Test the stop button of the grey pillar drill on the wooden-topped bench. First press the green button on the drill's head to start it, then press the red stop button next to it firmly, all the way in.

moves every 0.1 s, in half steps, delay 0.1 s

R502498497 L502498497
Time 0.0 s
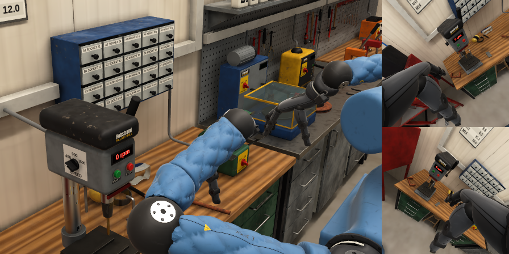C523 R571634558500600500417500556096t517487622i529606624m506607625r482607621e666586572 L507642494500600500583500444096t517513622i529394623m506393625r482393621e491610411

R502500497 L502500497
R502508497e499502494 L502508497e496524505
R502518497e500510490 L502518497e496544509
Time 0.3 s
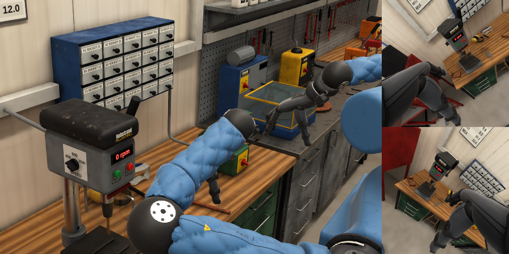C523 R571634558500600500417500556096t517487622i529606624m506607625r482607621e666586572 L507642494500600500583500444096t517513622i529394623m506393625r482393621e491610412

R502528497e500522490 L502530497e496552509
R500536497e500528493 L501536498e496558509
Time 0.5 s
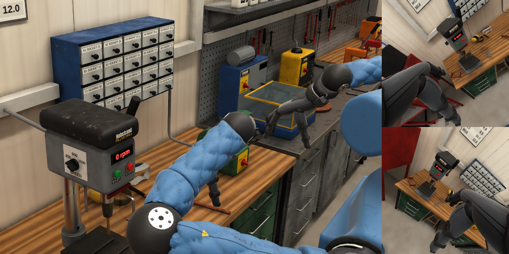C523 R571637558500600500417500556096t517487622i529606624m506607625r482607621e666587571 L507644494500600500583500444096t517513622i529394623m506393625r482393621e491615413

R500544497e499532494 L500544497e494562508
R502548497e498534496 L500550497e495564506
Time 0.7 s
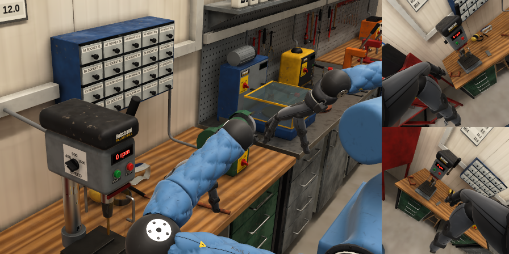C523 R571640558500600500417500556096t517487622i529606624m506607625r482607621e666591570 L507647494500600500583500444096t517513622i529394623m506393625r482393621e490621414

R502542497e500534497 L502544497e496556505
R502536497e500534497 L502536497e498550506
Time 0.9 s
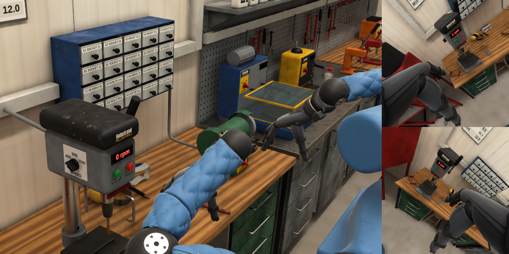C523 R571647558500600500417500556096t517487622i529606624m506607625r482607621e666595570 L507655494500600500583500444096t517513622i529394623m506393625r482393621e490628414

R502534497e500534497 L502532497e499546504
R502536497e498534496 L502536497e499548504
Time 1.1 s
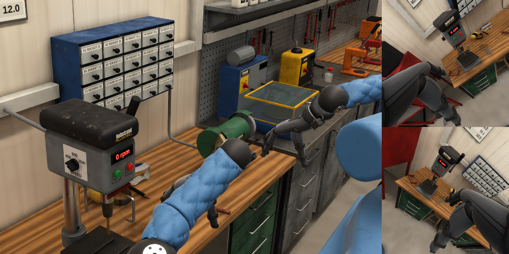C523 R571651558500600500417500556096t517487622i529606624m506607625r482607621e666599569 L507659494500600500583500444096t517513622i529394623m506393625r482393621e490634415

R501538498e497536498 L502540497e498550506
R501536498e498536499 L501538498e498548506
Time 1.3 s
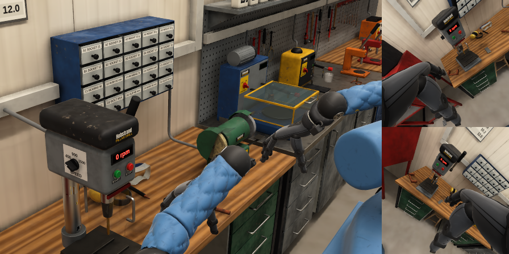C523 R571656558500600500417500556096t517487622i529606624m506607625r482607621e666603569 L507663494500600500583500444096t517513622i529394623m506393625r482393621e489639415

R502534497e498534499 L501534498e499546504
R502532497e498534499 L502532497e499544504
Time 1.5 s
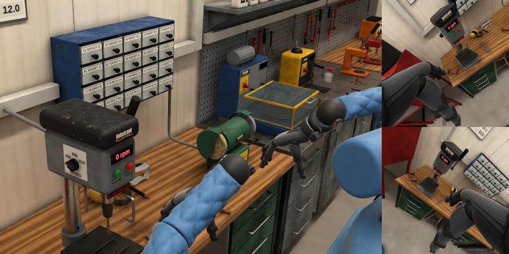C523 R571660558500600500417500556096t517487622i529606624m506607625r482607621e667607569 L507668494500600500583500444096t517513622i529394623m506393625r482393621e489644416

R502536497e497534498 L502536497e499546504
R501536496e497534498 L502536497e499548504
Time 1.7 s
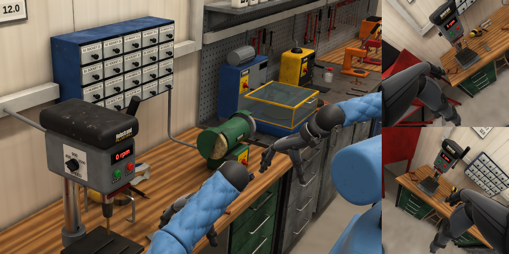C523 R571664558500600500417500556096t517487622i529606624m506607625r482607621e667611569 L507672494500600500583500444096t517513622i529394623m506393625r482393621e489649416

R500536497e497536498 L502536497e498548506
R501536498e498538499 L501538498e498548506
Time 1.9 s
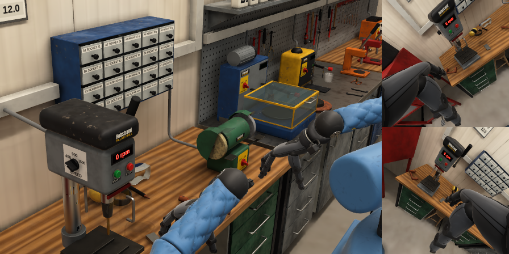C523 R571669558500600500417500556096t517487622i529606623m506607625r482607621e667615568 L507676494500600500583500444096t517513622i529394623m506393625r482393621e489655417

R502536497e498538499 L500536497e498548506
R502536497e497538500 L501536496e498550506
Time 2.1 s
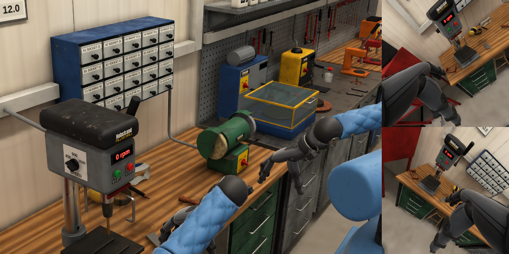C523 R571673558500600500417500556096t517487622i529606624m506607625r482607621e667619568 L507681494500600500583500444096t517513622i529394623m506393625r482393621e489660417

R502536497e497538500 L502538497e498550506
R502538497e498538499 L501538498e497550508
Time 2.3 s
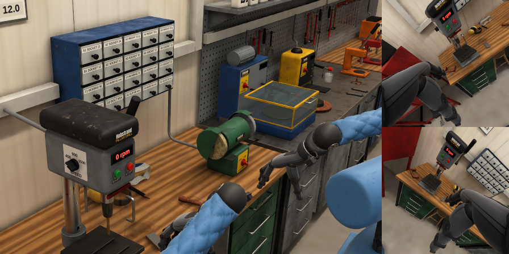C523 R571677558500600500417500556096t517487622i529606624m506607625r482607621e667623568 L507685494500600500583500444096t517513622i529394623m506393625r482393621e488666418

R501538498e498538499 L501536498e497550508
R501534498e498538499 L502534497e499550509
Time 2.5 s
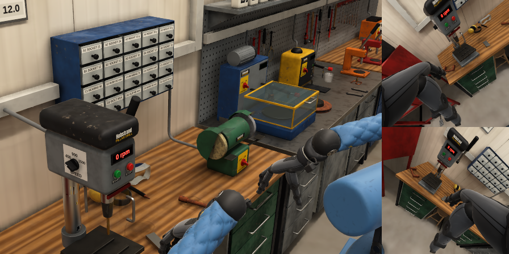C523 R571682558500600500417500556096t517487622i529606624m506607625r482607621e667628568 L507690494500600500583500444096t517513622i529394623m506393625r482393621e488671419

R502526497e500536497 L502528497e497546510
R502518497e500526497 L502518497e499538512
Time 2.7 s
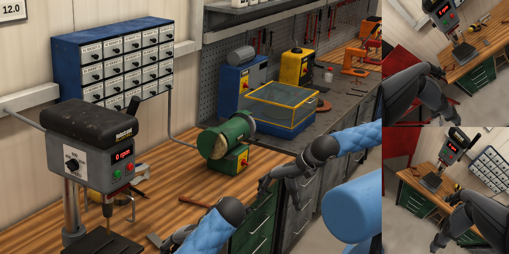C523 R571686558500600500417500556096t517487622i529606624m506607625r482607621e667632568 L507694494500600500583500444096t517513622i529394623m506393625r482393621e488677420

R502506497e500512497 L502508497e499524509
Le499510502
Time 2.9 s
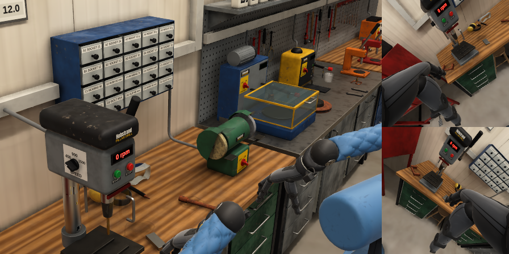C523 R571689558500600500417500556096t517487622i529606623m506607625r482607621e667636567 L507696494500600500583500444096t517513622i529394623m506393625r482393621e488681421

hold
hold
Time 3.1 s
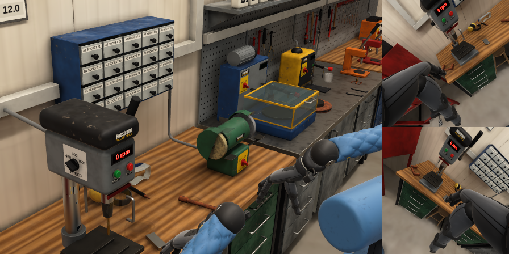C523 R571689558500600500417500556096t517487622i529606623m506607625r482607621e667636567 L507696494500600500583500444096t517513622i529394623m506393625r482393621e488682421

hold
hold
Rm500498500
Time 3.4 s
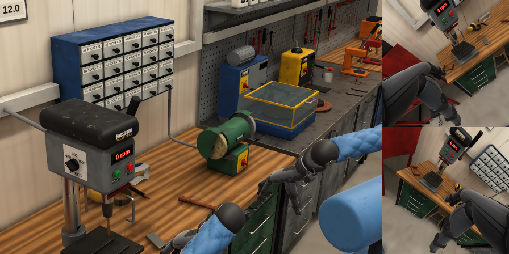C523 R571689558500600500417500556096t517487622i529606624m506607625r482607621e667636567 L507697494500600500583500444096t517513622i529394623m506393625r482393621e488682421

Rm500481499r501490501
Rm500456486r504458495
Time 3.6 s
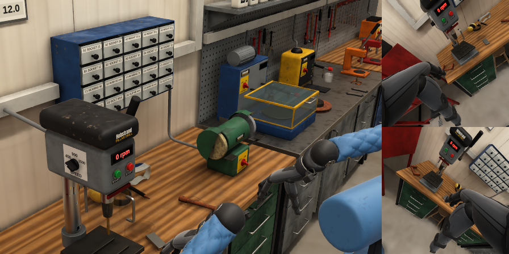C523 R571689558500600500417500556096t517487622i529606624m506605625r482606621e667636567 L507697494500600500583500444096t517513622i529394623m506393625r482393621e488682421

Ri500499500m500446464r505437468
Rm500460458r503450449
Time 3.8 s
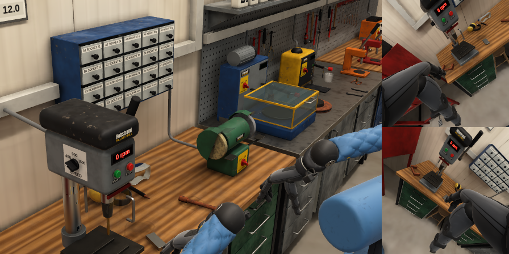C523 R571689558500600500417500556085t517487622i529606624m506572616r485576620e667636567 L507697494500600500583500444096t517513622i529394623m506393625r482393621e488682421

Rm500483470r501479455
hold
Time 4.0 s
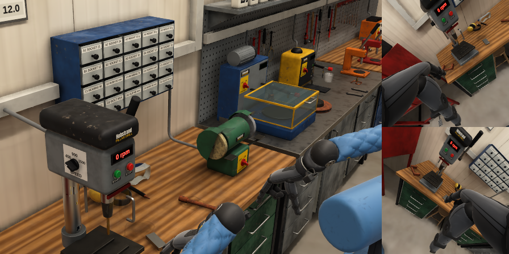C523 R571689558500600500417500556072t517487622i529605624m506546586r487540580e667636567 L507697494500600500583500444096t517513622i529394623m506393625r482393621e488682421

Rm500499494r500500493
Rm500500496
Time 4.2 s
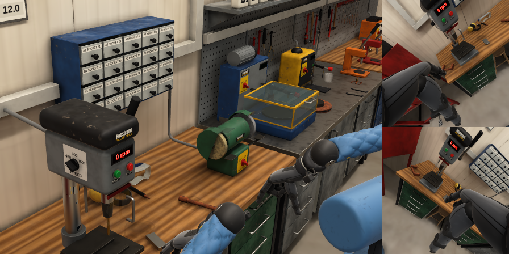C523 R571689558500600500417500556071t517487622i529605624m506544579r487540568e667636567 L507697494500600500583500444096t517513622i529394623m506393625r482393621e488682421

R500498503498500506500m500500497r500500499
R497500510497498515500
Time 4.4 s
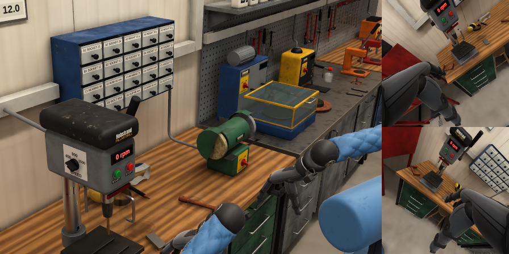C523 R571689558499600499417500556071t517487622i529605624m506544576r487540567e667636567 L507697494500600500583500444096t517513622i529394623m506393625r482393621e488682421

R496500519495496524500
R494500528495494531500
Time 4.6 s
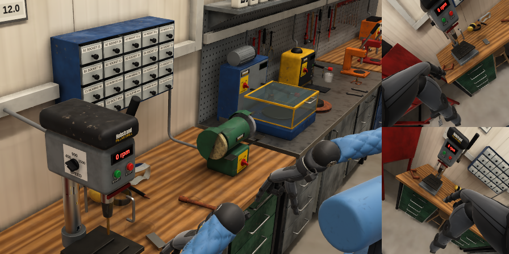C523 R570689560492600498417495555071t517487622i529605624m506544575r487540567e669640569 L507697494500600500583500444096t517513622i529394623m506393625r482393621e488682421

R492500531495494534500
R488500531496494536500
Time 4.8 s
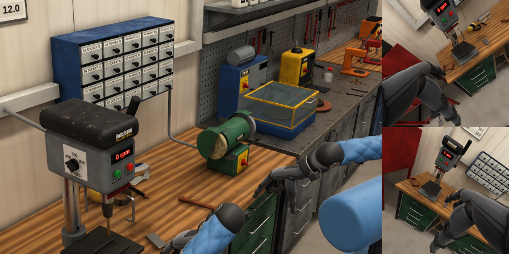C523 R568689564480598495417485554071t517487622i529605624m506544575r487540567e674649573 L507697494500600500583500444096t517513622i529394623m506393625r482393621e488682421

R483502530496494536500
R479502529497494535500
